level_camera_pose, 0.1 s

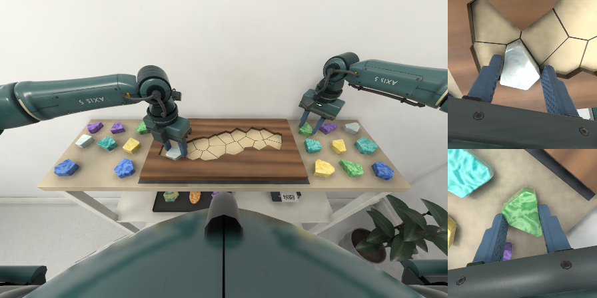R 302 397 436, 0 100 1, -74 -1 67, 38. L -145 383 320, -1 100 1, 92 1 -39, 48. Base. Head 0 50. Camera 423, 0 77 64, 100 0 0
R575599359500600501426499567038 L464596330499600501592501461048 B500500500 E500500

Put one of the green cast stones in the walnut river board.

R575599359500600501426499567033 L464595330499600501592501461059
